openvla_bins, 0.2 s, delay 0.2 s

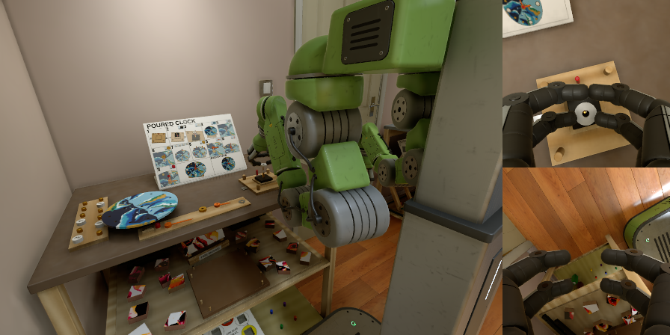R 532 80 1097, 5 94 34, 1 34 -94, 30, tips 18 -23 131, 18 23 131, -18 23 131, -18 -23 131. L 43 -24 888, -8 61 79, 97 -12 19, 0, tips 18 9 126, 18 -5 124, -18 -18 130, -18 17 130. Base. Camera 1211, -5 -94 -34

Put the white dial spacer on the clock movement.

128 128 128 128 128 128 60 128 128 128 128 128 128 128 128 128 128 128 128 129 134 130 128 128 128 1 128 121 124 128 137 122 128 138 122 128 118 122 128 128 128
